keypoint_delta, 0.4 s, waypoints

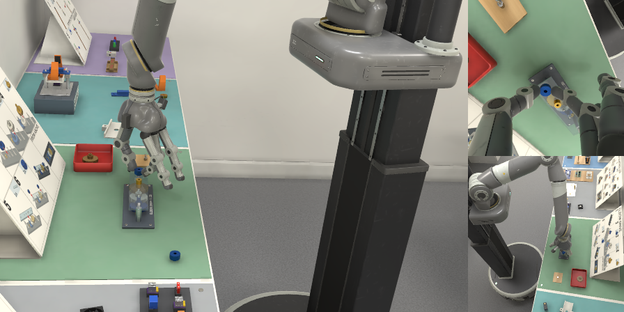R -167 669 1311, 0 100 0, 87 0 -50, 19, tips 0 -23 176, 30 99 175, 0 19 178, -30 106 171. Camera 1502, 4 43 90, 100 -10 0

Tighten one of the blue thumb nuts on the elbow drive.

R501500500490500507512500494t500493499i500513492m500507500r500511492
